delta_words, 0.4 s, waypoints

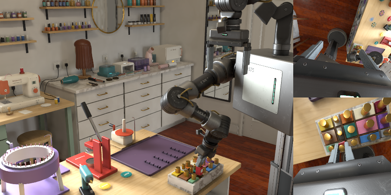R 255 753 1401, -26 93 28, 73 0 69, 17. L 252 197 989, 0 100 0, -74 0 68, 110. Base. Camera 881, 0 28 96, 100 1 0

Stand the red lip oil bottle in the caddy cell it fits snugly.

R down 10 away 1 close 17 L right 0 B500500500
